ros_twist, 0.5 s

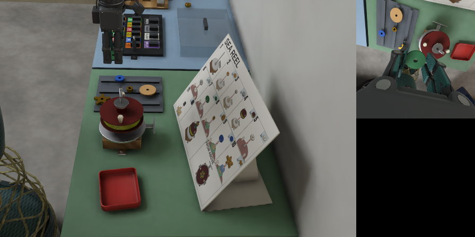R 548 153 243, 0 -1 -100, 28 -96 1, 44. Camera 926 -758 881, -15 73 -67, 97 25 6

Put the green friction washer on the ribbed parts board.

twist: {linear: {x: -0.121, y: 0.192, z: -0.038}, angular: {x: 0.00, y: -0.01, z: 0.02}}
gripper: {position: 0.036}
